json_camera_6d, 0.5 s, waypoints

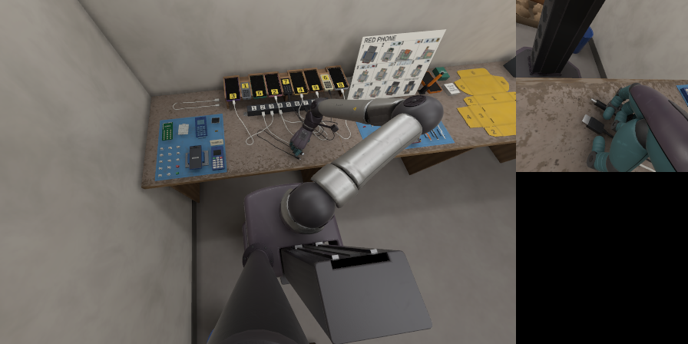R 210 -106 888, 0 36 93, -57 76 -30, 15, tips 17 26 106, 17 68 108, 7 43 74, -10 40 66, -21 39 60. Base. Camera 794, 0 -36 -93
{"arm": {"position": [0.210, -0.106, 0.888], "rotation": [0.821, 0.533, -0.205, -0.571, 0.764, -0.300], "gripper": 0.015, "thumb": [0.017, 0.026, 0.106], "index": [0.017, 0.068, 0.108], "middle": [0.007, 0.043, 0.074], "ring": [-0.010, 0.040, 0.066], "little": [-0.021, 0.039, 0.060]}, "base": [0.000, 0.000, 0.000]}

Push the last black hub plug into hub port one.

{"arm": {"position": [0.216, -0.110, 0.897], "rotation": [0.821, 0.532, -0.206, -0.571, 0.765, -0.299], "gripper": 0.015, "thumb": [0.017, 0.026, 0.106], "index": [0.017, 0.068, 0.108], "middle": [0.007, 0.043, 0.074], "ring": [-0.010, 0.040, 0.066], "little": [-0.021, 0.040, 0.059]}, "base": [0.000, 0.000, 0.000]}
